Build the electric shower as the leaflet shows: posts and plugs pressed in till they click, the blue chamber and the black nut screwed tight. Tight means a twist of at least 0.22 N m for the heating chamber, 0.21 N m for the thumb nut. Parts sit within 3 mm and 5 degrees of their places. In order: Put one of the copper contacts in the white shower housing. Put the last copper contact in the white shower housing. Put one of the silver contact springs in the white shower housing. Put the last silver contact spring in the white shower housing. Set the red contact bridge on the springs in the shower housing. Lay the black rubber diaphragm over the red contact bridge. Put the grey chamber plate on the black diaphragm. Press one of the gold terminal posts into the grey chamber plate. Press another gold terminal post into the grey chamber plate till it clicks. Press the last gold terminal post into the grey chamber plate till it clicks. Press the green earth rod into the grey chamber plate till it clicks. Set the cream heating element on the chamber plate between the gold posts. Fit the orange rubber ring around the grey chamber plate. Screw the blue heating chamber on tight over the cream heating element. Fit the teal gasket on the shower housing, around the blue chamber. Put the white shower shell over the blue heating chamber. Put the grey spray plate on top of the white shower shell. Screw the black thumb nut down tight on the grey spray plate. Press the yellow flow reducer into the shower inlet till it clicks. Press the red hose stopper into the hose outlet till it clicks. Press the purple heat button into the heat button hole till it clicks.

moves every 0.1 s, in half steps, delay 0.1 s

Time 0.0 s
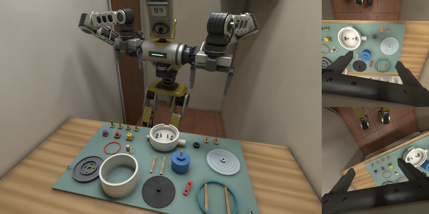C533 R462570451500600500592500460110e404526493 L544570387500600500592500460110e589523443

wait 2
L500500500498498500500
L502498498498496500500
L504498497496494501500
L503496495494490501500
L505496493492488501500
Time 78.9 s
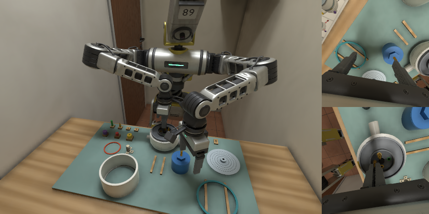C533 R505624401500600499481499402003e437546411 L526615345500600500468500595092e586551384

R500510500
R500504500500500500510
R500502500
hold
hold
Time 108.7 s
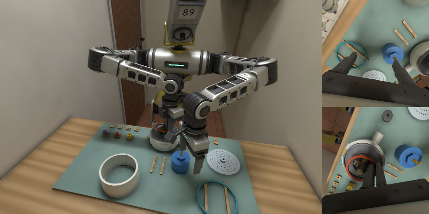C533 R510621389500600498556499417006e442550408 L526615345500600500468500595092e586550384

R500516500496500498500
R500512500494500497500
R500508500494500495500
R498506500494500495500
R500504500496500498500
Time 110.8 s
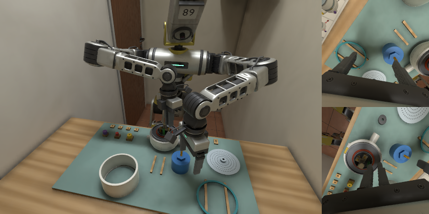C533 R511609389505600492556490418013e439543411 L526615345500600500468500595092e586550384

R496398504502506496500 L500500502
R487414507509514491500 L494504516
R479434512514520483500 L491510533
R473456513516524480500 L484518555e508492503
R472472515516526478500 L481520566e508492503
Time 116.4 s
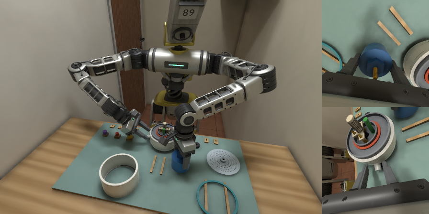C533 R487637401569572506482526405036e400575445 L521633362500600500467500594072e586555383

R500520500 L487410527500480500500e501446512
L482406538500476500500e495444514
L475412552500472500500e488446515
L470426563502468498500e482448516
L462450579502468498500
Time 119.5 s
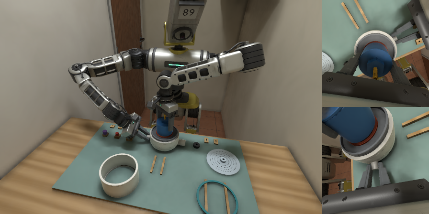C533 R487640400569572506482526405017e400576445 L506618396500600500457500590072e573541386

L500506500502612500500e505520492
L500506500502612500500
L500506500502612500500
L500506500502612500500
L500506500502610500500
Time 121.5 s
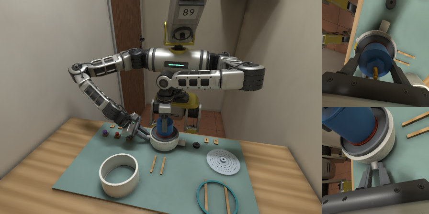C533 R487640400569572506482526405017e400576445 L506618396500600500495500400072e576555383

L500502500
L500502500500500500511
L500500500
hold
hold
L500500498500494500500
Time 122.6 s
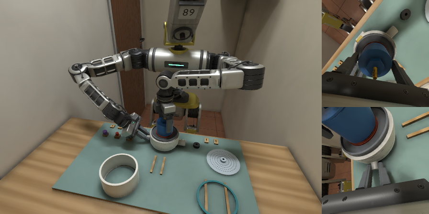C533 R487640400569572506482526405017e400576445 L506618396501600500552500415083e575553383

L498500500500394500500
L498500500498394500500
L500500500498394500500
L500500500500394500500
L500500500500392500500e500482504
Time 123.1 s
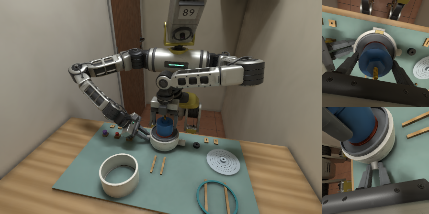C533 R487640400569572506482526405017e400576445 L506619396501600500599499485083e575551383

L500500498500392500500
L500500500500394500500
L500500498500394500500
L500500500498394500500
L500500500498392500500e493478507
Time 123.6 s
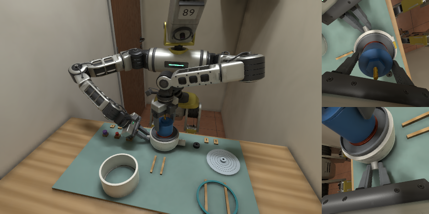C533 R487640400569572506482526405017e400576445 L506618396500600501559499580083e574546385

L500500500500392500500
L500500500500394500500
L500500500500394500500
L498500500500394500500e489476509
L500500500500394498500
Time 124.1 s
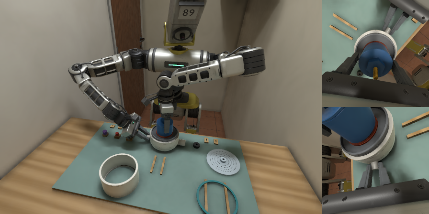C533 R487640400569572506482526405017e400576445 L506618396500600500466500594083e573541386

L500500500500394498500
L500500498498394500500
L500500498498394500500
L500500500500392500500
L500500500500392500500e488472515
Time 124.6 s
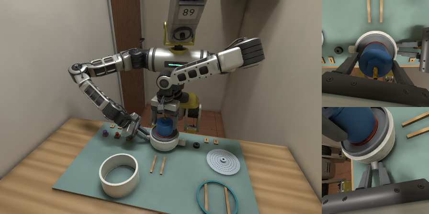C533 R487640400569572506482526405017e400576445 L506618396500600500403500524083e571535389

L500500500498394500500
L500500500500394500500
L500502500500400500500
L500500498500436498500
hold
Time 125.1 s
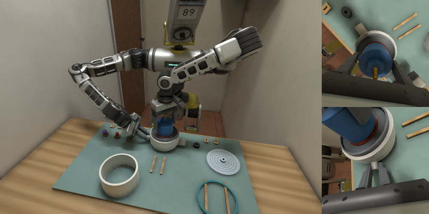C533 R487640400569572506482526405017e400576445 L506619396500600500423500436083e568528393

hold
L500502500500500500460
L500502500500500500460
L500502500500500500460
L500502500500502500490
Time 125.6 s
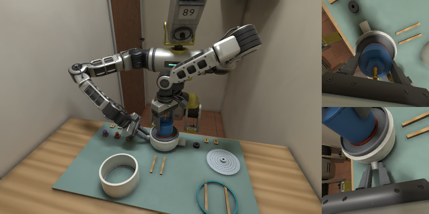C533 R487640400569572506482526405017e400576445 L506618396501600500426501433072e568528393

L500502500500508500490
L500502500500544500490
L500502500502584500500
L500502500502604500500
L500502500502606500500
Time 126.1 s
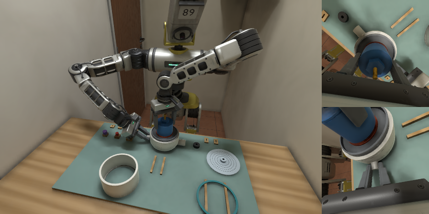C533 R487640400569572506482526405017e400576445 L506618396501600500405501468072e569531391

L500502500502606500500
L500502500502608500500e509522489
L500502500502608500500
L500502500502606500500
L500502500502606500500
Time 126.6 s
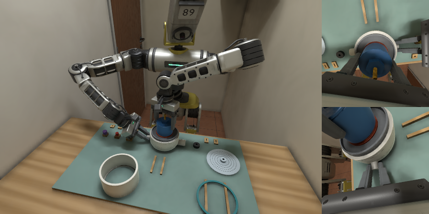C533 R487640400569572506482526405017e400576445 L505618396501600500427501569072e572539387

L500502500502606500500
L500502500502606500500
L500502500502606500500e507520493
L502502500502608500500
L502502500502608498500
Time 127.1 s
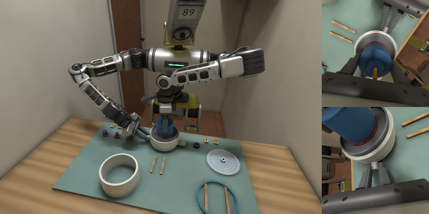C533 R487640400569572506482526405017e400576445 L505619396500600500507500600072e574543385

L500502498502606498500
L500502498502606498500e502514496
L502502498502606498500
L502502498502606498500
L500502498502606498500
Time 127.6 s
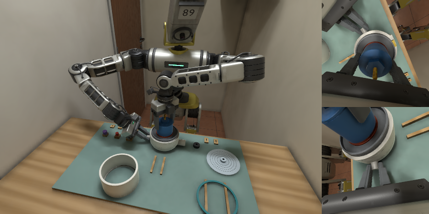C533 R487640400569572506482526405017e400576445 L505619396500600500587500550072e575548384

L500502498502608498500e496510498
L500502498500608498500
L500502498500606500500
L500502498500606500500
L500502498500606498500
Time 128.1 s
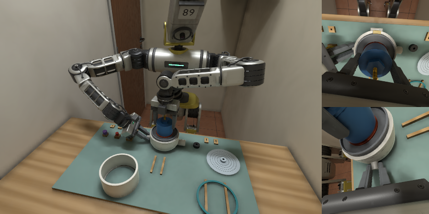C533 R487640400570572506482526405017e400576445 L506619396500600501590500456072e575551383

L500502498500606498500
L500502498500600498500
L500502498500564500500e498502500
L498502498500524500500
hold
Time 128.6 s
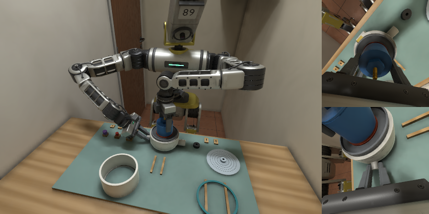C533 R487640400570572506482526405017e400576445 L506619396500600501533501406072e576554383

hold
L498502498500544500500
L500502498500580500500
L498502500500562500500
hold
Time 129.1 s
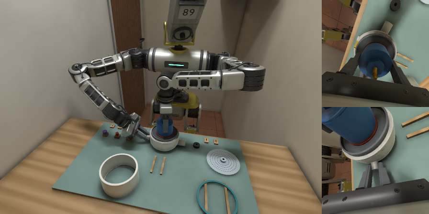C533 R487640400570572506482526405017e400576445 L506619396500600501498501400072e576555382

hold
hold
L498502500498500500511
hold
hold
hold
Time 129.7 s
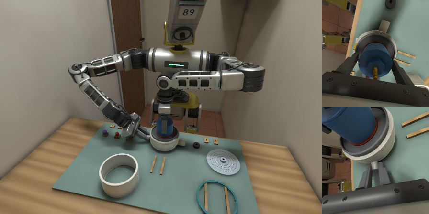C533 R487640400569572506482526405017e400576445 L506619396500600500494500400083e576556382

L500500500500476498500
L500500500500434498500
L500500500500404500500e500486502
L500500500500394500500
L500500500500394500500
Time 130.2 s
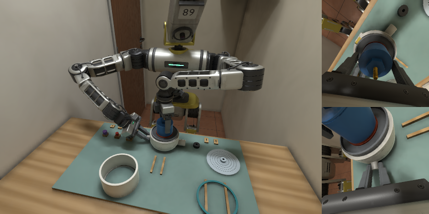C533 R487640400569572506482526405017e400576445 L505619396501600500534500406083e575554383

L500500498500394500500
L500500500500394500500
L500500500498394500500e498484504
L500500500498394500500
L500500500500392500500
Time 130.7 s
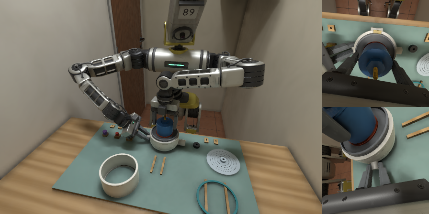C533 R487640400569572506482526405017e400576445 L506619396501600500597499476083e575551383

L500500500500392500500
L500500498500394500500e498482504
L500500500500394500500
L500500500500394500500
L500500500500394500500
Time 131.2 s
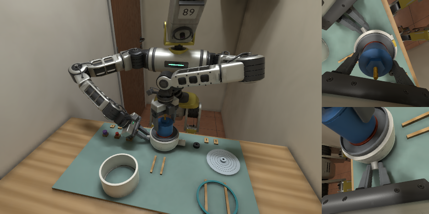C533 R487640400569572506482526405017e400576445 L506619396501600501567499574083e575547384

L500500500498394500500e493478507
L500500500498392498500
L498500500500392500500
L500500498500394500500
L500500498500394500500
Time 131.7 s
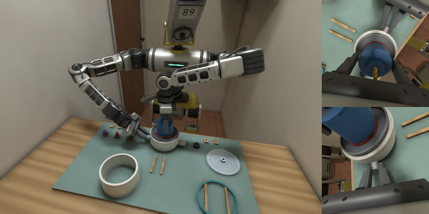C533 R487640400569572506482526405017e400576445 L505619396501600500484500599083e573543386

L500500500500394500500e493476509
L500502500500394500500
L500500500498394500500
L500500500498392498500
L500500500500394498500
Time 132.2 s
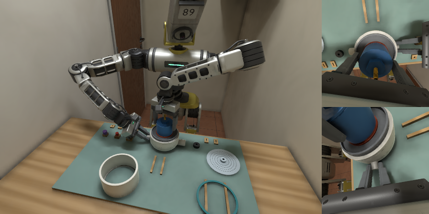C533 R487640400569572506482526405017e400576445 L506619396500600500406500533083e571536388

L498500500500394500500
L500500498498394500500e488470517
L500500500500394500500
L500500500500416500500
L500500500500458500500
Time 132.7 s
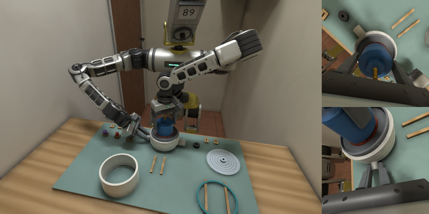C533 R487640400569572506482526405017e400576445 L506619396500600500419500442083e569530392

L500500500
hold
L500500498500500500460
L500500498500500500460
L500500500500500500460
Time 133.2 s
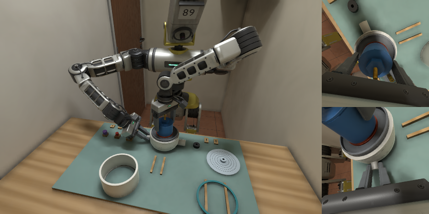C533 R487640400569572506482526405017e400576445 L506619396500600500425500433075e569529392

L500500500500500500490
L500500500500524500490
L500500500500566500490
L500500500500596500500
L500500500500606500500
